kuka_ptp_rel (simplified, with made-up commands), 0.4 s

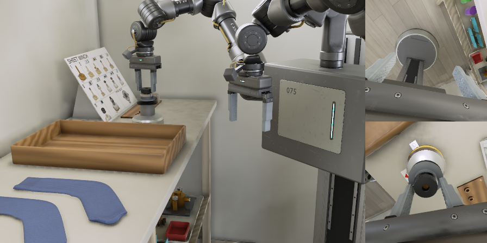R joints 11 138 -25 105 -67 43 -109, 276 -630 160, 0 0 -100, 45 -89 0, 51. L joints 143 -3 -95 113 -56 45 -143, 314 -43 168, 0 0 -100, 0 -100 0, 110. Torso joints 564. Base. Camera 1045 721 468, -55 -79 -27, -82 57 -2

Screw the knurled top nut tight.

R: PTP_REL {A1 0.78, A2 -1.65, A3 1.96, A4 -0.55, A5 -3.47, A6 -0.81, A7 15.96}
R: GRIP(35.6)
